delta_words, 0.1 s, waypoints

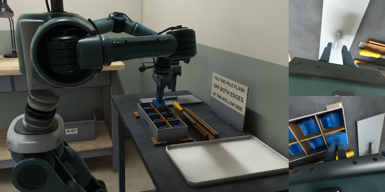R 67 360 1126, -7 98 21, -26 -22 94, 7. L 140 371 1320, 0 100 0, 28 0 -96, 30. Base. Camera 451, 0 30 95, 100 -1 0

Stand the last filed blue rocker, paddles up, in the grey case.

R left 2 down 24 tipaway 0 close 7 L right 0 tipaway 0 B499500500
